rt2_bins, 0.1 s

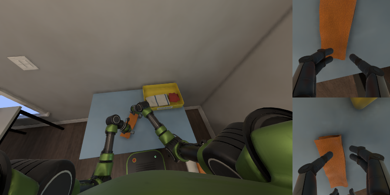R 487 28 848, 0 1 -100, -49 -87 -1, 40, tips 0 -29 145, 12 28 146, -12 28 147. L 342 116 848, 0 0 -100, -41 -91 0, 40, tips 0 29 146, 12 -28 147, -12 -28 147. Base. Head -8 56. Camera 103 -9 1712, 55 -8 -83, -14 -99 0

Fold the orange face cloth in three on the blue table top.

0 128 128 128 128 128 128 172 128 128 128 128 128 128 128 128 128 128 128 128 128 128 128 173 128 128 128 128 128 128 128 128 128 128 128 128 128 128
